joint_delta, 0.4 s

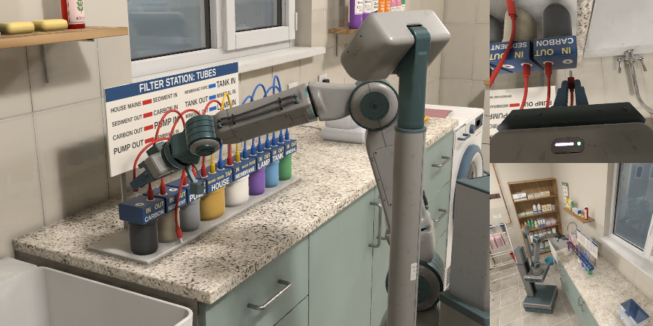R joints -46 9 11 98 -48 28 57, 469 460 1089, 69 43 -58, -53 85 -1, 13. Torso joints 369. Base. Camera -928 884 1523, 86 -43 -26, -45 -89 -2

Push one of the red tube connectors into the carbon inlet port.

R494496492518476486527488 B500500500
